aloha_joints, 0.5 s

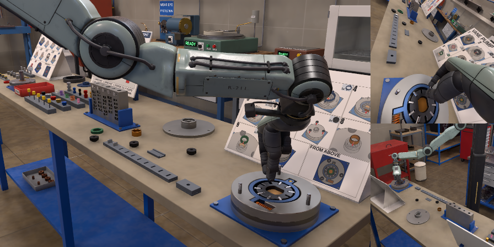R joints -6 47 40 37 -91 -95, 698 186 78, 0 0 -100, -19 98 0, 1, tips 20 42 149, 22 70 150, 8 54 76, -13 52 68. Torso joints 693. Base. Camera 622 -575 430, -14 94 -31, 99 15 0
[-0.104, 0.827, 0.698, 0.641, -1.586, -1.666, 0.01, 0.020, 0.042, 0.149, 0.022, 0.070, 0.150, 0.008, 0.054, 0.076, -0.013, 0.052, 0.068, 0.693, 0.000, 0.000, 0.000]

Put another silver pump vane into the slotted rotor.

[-0.101, 0.842, 0.637, 0.642, -1.545, -1.701, 0.00, 0.021, 0.051, 0.147, 0.022, 0.061, 0.148, 0.008, 0.054, 0.076, -0.013, 0.052, 0.068, 0.693, 0.000, 0.000, 0.000]
